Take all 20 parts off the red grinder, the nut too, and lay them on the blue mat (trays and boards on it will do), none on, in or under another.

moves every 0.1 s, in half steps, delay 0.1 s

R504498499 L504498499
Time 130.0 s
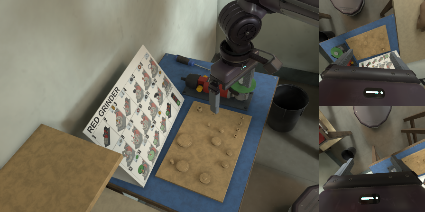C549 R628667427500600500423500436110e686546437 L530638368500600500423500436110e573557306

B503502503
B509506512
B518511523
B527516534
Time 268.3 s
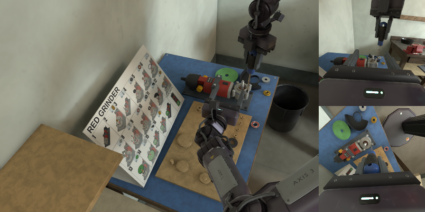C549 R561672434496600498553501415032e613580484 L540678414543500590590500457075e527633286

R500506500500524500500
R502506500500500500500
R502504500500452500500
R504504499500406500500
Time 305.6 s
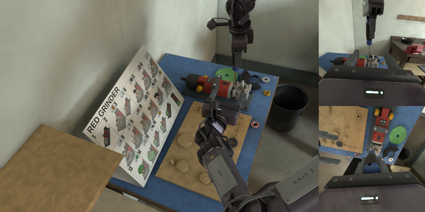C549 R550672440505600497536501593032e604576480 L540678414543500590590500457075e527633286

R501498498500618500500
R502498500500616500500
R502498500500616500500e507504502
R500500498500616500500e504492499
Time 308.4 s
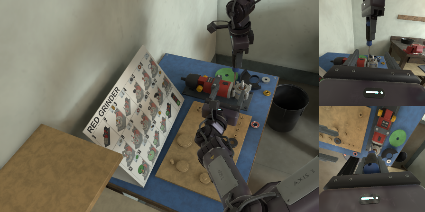C549 R550673440505600501483500598032e601570476 L540678414543499590590500457075e527633287

R502506501498382500500e493500496
R502506500498382500500e496502499
R502506500498382500500
R502506500498382500500
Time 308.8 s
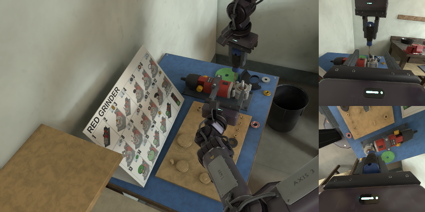C549 R550673440503600504413501549032e601568475 L540678414543500590590500457075e527633287

R501506498498382500500
R501506498500382500500
R501504498500390500500
R502504500498430499500
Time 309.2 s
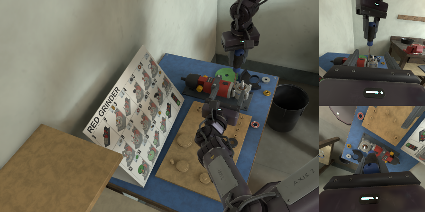C549 R549673440498600505406500466032e602565474 L540678414543499590590500457075e527633287

R504504499498474499500
hold
hold
R504494499500504500500
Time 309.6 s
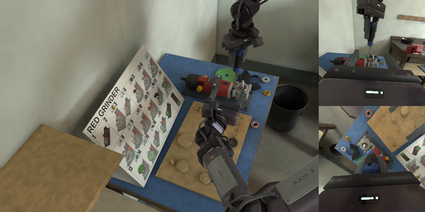C549 R549673440498600505410500456032e602565474 L540678414543500590590500457075e527633286

R504486499500518500500
R504484499500556500500
R504488499500594500500
R504494499500612500500
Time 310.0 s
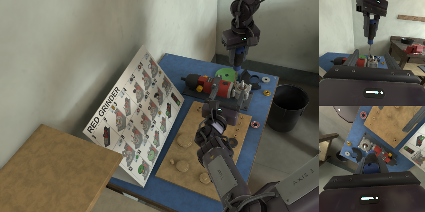C549 R550671440500600505400500496032e603566475 L540678414543500590590500457075e527633286

R504498501500616500500
R505500505500614500500e500518508
R508500508500614500500
R509500510500616500500
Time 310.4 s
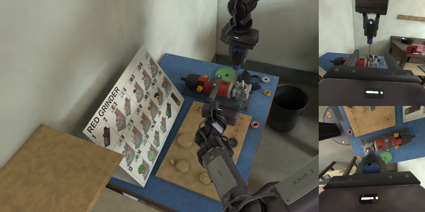C549 R550671441504600503433501574032e604570477 L540678414543500590590500457075e527633286

R511500510500616500500
R511500512500616500500e516518513
R510500514502614500500e517514512
R510500514502614500500e520518514
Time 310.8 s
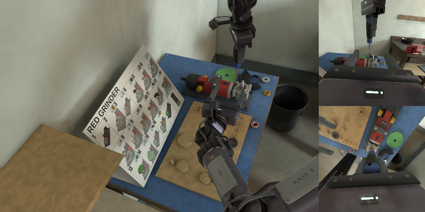C549 R552671444505600498515501599032e608575481 L540678414543500590590500457075e527633286

R508500515500616500500e524522515
R508500515500616500500e524518513
R510500514500616500500
R507498513502614500500
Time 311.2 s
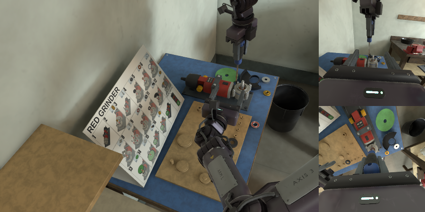C549 R554671448502600495586501551032e615579484 L540678414543500590590500457075e527633286

R507500513502614500500
R506500509500616500500e515496502
R506500507500616500500e513490501
R503498505500614500500e509502502
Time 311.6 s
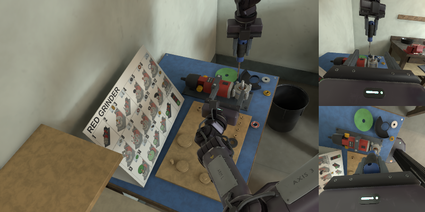C549 R555672451498600495594501466032e619580486 L540678414543500590590500457075e527633286

R503498503500614500500
R503498503500616500500
R502500501500616500500e496500499
R500498500500616500500e488484495
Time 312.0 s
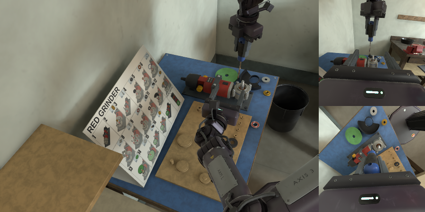C549 R555672452495600499534500406032e621582486 L540678414543500590590500457075e527633286

R500496498500614500500
R501498498500614500500
R504500499500608500500e485506498
R502498500500568500500
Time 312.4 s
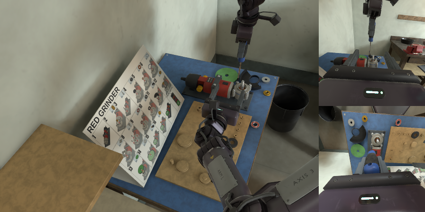C549 R555672452496600503452500412032e618582486 L540678414543500590590500457075e527633286

R501498498500524500500
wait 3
R502498500
R502500500
R501504498500504500500
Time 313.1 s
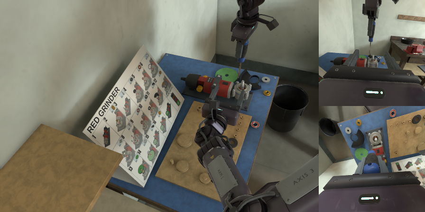C549 R555672452496600503443500418032e618582486 L540678414543500590590500457075e527633286

R501508498500504502500
R501508498
R501508498
R502508500
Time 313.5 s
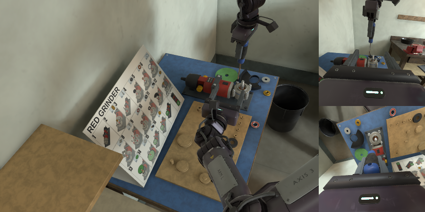C549 R555674452495600503441500419032e618583486 L540678414543500590590500457075e527633286

R501504498500474500500
R501506498500428500500e502496500
R501506498500396500500
R503504497500386500500
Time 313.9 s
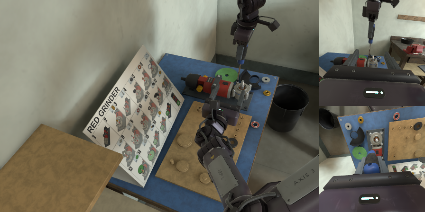C549 R555674451495600502473500404032e619582486 L540678414543500590590500457075e527633287

R503504497500386500500e502494500
R503504497500384500500
R503506497500384500500e495488497
R504504499500386500500
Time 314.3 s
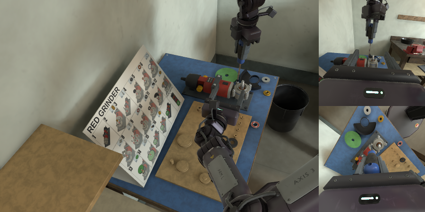C549 R555674451495600497556500417032e619580486 L540678414543500590590500457075e527633287

R504504499500386500500
R504506499500384500500e483484492
R504506499500384500500
R504504499500386500500
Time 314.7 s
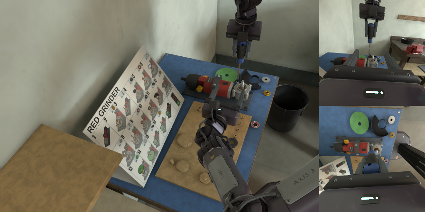C549 R555674451499600494599500490032e617576484 L540678414543500590590500457075e527633287

R504504499500386500500
R504506499500384502500
R504506501499384502500
R504504501498384500500
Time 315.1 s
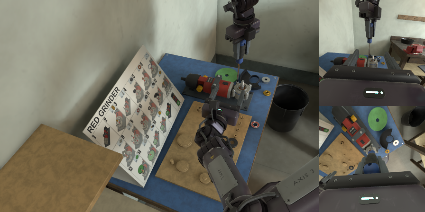C549 R555674451504600496572500569032e614574483 L540678414543500590590500457075e527633287

R502504501500384500500
R502506500500386500500
R502506500498386500500e489504499
R502506501499384502500
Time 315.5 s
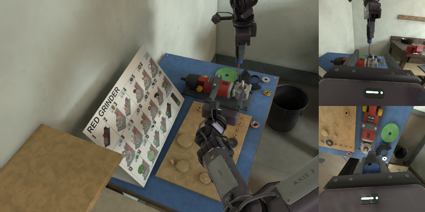C549 R555674451506600500494500600032e610572481 L540678414543500590590500457075e527633287

R502506501498384500500
R502506500498386500500
R502506500498384500500e503508503
R502506500498384500500
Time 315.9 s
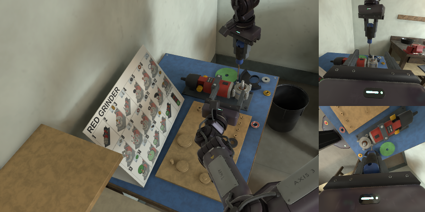C549 R555674452504600505420500560032e610571481 L540678414543500590590500457075e527633287

R502506500498384500500e507508504
R502506500498384500500e507508504
R501506498498412500500
R502506500500458500500
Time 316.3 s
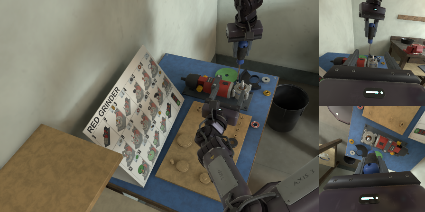C549 R555674452499600506402500479032e613571482 L540678414543500590590500457075e527633286

hold
hold
hold
R504498499498526500500
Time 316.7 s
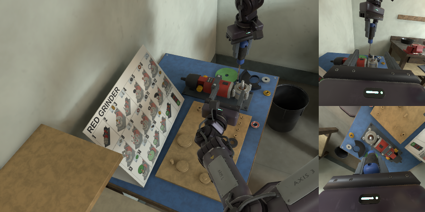C549 R555674452499600506405501469032e613571481 L540678414543500590590500457075e527633287

R504492499498558500500
R504490499500586500500
R503492497500606500500
R503496497500614500500
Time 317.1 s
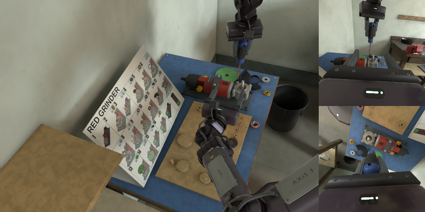C549 R555673452501600505402500519032e613574482 L540678414543500590590500457075e527633286

R503498497500616500500
R503500497500618500500e494512501
R503500497502618500500
R503498497502616500500
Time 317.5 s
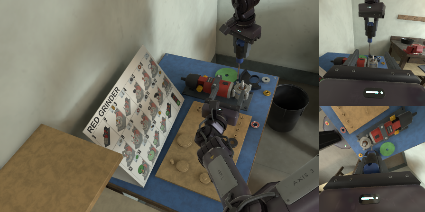C549 R556673452505600502453501588032e612577483 L540678414543500590590500457075e527633286

R501498498500618500500e505514505
R501498496500618500500e504498501
R501498496500616500500
R501498498500616500500e512508505
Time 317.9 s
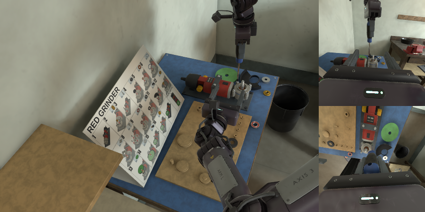C549 R556673451505600497539501592032e615579484 L540678414543500590590500457075e527633286

R501498498500618500500
R500498498502618500500
R500500498502616500500e510514506
R501498498500616500500
